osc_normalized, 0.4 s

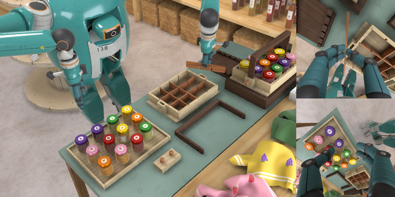R 358 -292 995, 0 1 -100, -86 50 0, 54, tips 0 -36 145, 12 35 146, -12 35 146. L 469 251 907, -11 11 -99, 49 -86 -15, 0, tips 0 8 145, 12 -7 146, -12 -7 146. Base. Camera 1193 -651 1711, -60 47 -65, 67 74 -8

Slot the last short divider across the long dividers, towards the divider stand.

[0.000, 0.000, 0.000, 0.000, 0.000, 0.000, 0.14, 0.000, 0.000, 0.000, 0.000, 0.000, 0.000, 0.000, 0.000, 0.000, -0.010, -0.392, -0.040, -0.015, 0.015, -0.622, 1.00, 0.000, 0.000, 0.000, 0.000, 0.000, 0.000, 0.000, 0.000, 0.000, 0.000, 0.000, 0.000]
